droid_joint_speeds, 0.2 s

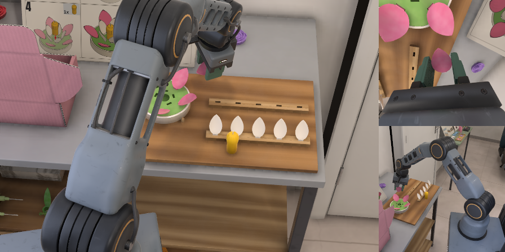R joints 33 44 87 13 42 35, 539 -275 88, 21 4 -98, 95 22 21, 36. Torso joints 496. Camera -421 -69 1069, 63 -10 -77, -17 -99 0

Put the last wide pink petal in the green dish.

[-0.01, -0.33, 0.55, 1.07, -0.40, 0.54, 0.71, 0.000]
